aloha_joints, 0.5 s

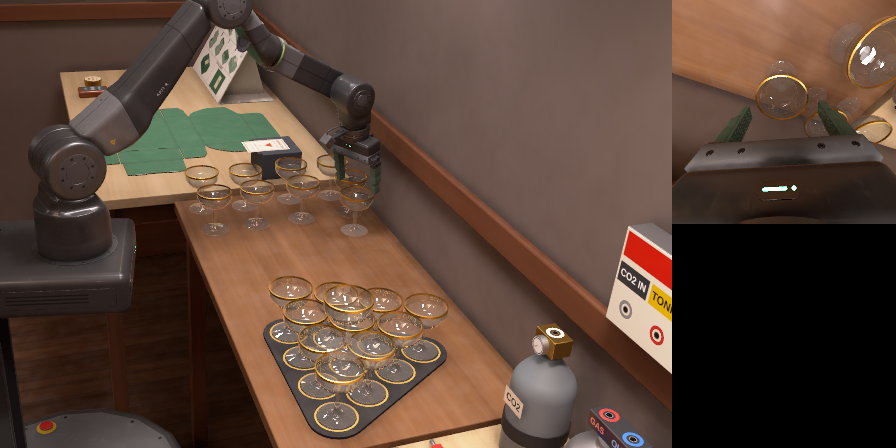R joints -25 56 62 3 52 -15, 682 226 131, 14 11 -98, -62 78 0, 96. Torso joints 483. Base. Camera 288 -1490 908, 18 87 -45, 98 -17 6
[-0.432, 0.970, 1.087, 0.052, 0.914, -0.265, 0.88, 0.483, 0.000, 0.000, 0.000]

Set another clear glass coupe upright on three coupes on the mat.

[-0.429, 0.999, 1.098, 0.055, 0.875, -0.271, 0.88, 0.483, 0.000, 0.000, 0.000]
